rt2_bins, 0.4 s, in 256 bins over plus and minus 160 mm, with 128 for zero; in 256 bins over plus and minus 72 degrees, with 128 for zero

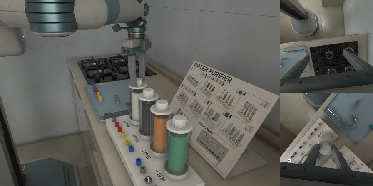R 532 -434 233, 1 0 -100, 83 55 0, 49. L 381 414 452, 0 0 -100, 0 100 0, 128. Base. Camera 239 -1180 532, 34 85 -40, 93 -38 -1

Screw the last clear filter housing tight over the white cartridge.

0 128 128 128 128 128 209 157 128 128 128 128 128 128 0 128 128 128
